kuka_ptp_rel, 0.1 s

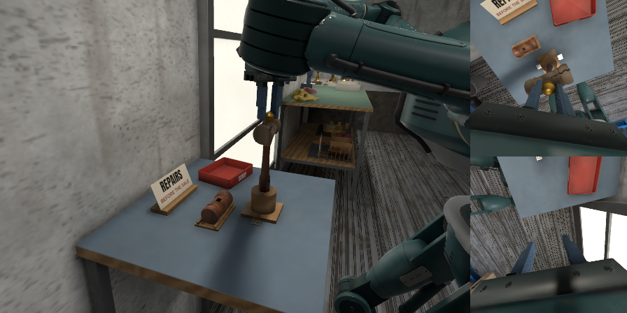R joints 141 54 -125 106 -61 92 133, 409 -277 305, -1 0 -100, 100 0 -1, 54. L joints 101 18 -83 95 101 -100 -139, 424 23 256, 1 1 -100, -60 -80 -1, 26. Torso joints 374. Base. Camera 271 647 390, 32 -88 -35, -94 -35 2

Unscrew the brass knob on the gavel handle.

R: PTP_REL {A1 0.04, A2 -0.04, A3 0.03, A4 -0.09, A5 0.06, A6 0.08, A7 -0.03}
L: PTP_REL {A1 1.10, A2 0.18, A3 -1.25, A4 -0.08, A5 1.06, A6 1.07, A7 12.25}
L: GRIP(15.4)
